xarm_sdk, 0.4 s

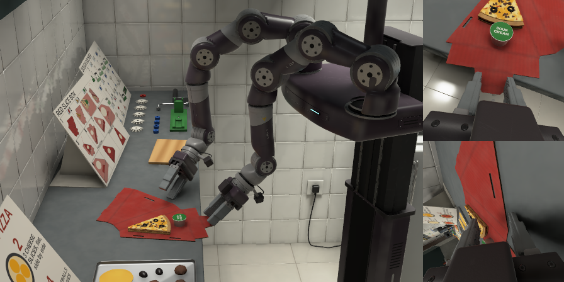R 495 -200 936, 68 45 -57, -48 -32 -82, 49. L 409 -41 917, 70 -7 -71, -11 -99 -1, 39. Base. Camera 917 1355 1824, -31 -86 -41, -94 34 0
right.set_servo_cartesian([494.6, -200.0, 935.5, -125.0, 0.2, -56.4])
right.set_gripper_position(445)
left.set_servo_cartesian([409.3, -40.7, 916.7, -179.5, -44.8, -6.4])
left.set_gripper_position(350)
base.move(0.0, 0.0, 0.0)

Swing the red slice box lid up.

right.set_servo_cartesian([495.5, -198.6, 933.8, -124.8, 0.3, -56.3])
right.set_gripper_position(451)
left.set_servo_cartesian([411.5, -40.6, 921.2, -179.8, -42.5, -6.2])
left.set_gripper_position(1)
base.move(-0.1, 0.2, 0.0)
